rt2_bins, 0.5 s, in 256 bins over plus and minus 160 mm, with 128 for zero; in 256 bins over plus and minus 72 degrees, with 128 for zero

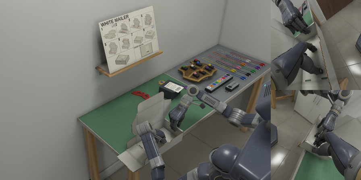R 531 -18 825, 0 4 -100, -5 100 3, 10, tips 16 40 126, 22 69 124, 6 60 129, -10 44 56, -22 42 51. L 524 134 779, 2 0 -100, -24 97 -1, 78, tips 13 0 125, 24 -93 126, 7 -93 125, -10 -40 66, -21 -39 60. Base. Camera -263 921 1952, 64 -51 -58, -62 -79 1

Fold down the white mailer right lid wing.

0 137 106 156 145 147 94 116 127 107 127 129 147 129 128 144 126 128 127 130 129 126 132 128 128 128 128 128 128 55 129 128 128 128 128 128 128 128 128 128 128 128 128 128 128 128 128 128
